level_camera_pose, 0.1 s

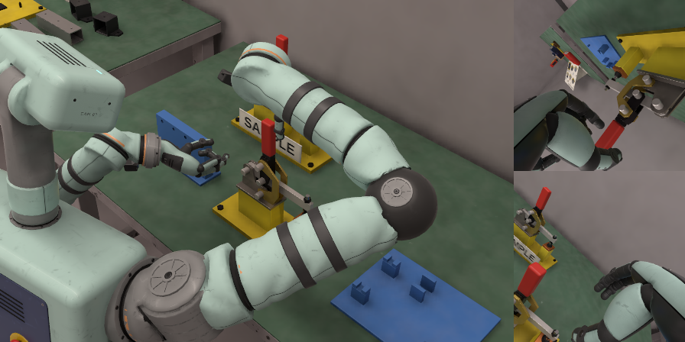R 71 699 943, 0 99 12, 71 -8 70, 50, tips 13 8 105, 18 71 105, 3 70 105. L -69 813 1014, 72 9 69, -67 -21 71, 19, tips 13 -17 104, 13 -62 105, 6 -36 62. Base. Camera 1034, 1 65 76, 100 -1 0
R518675486500599512571492570050t500500500i500500500m500500500 L483703503572509569433479571019t500500500i500500500m500500500 B500500500

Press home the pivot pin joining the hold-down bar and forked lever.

R518675484500599511571492570050i500499500 L483703504571509569433479571019
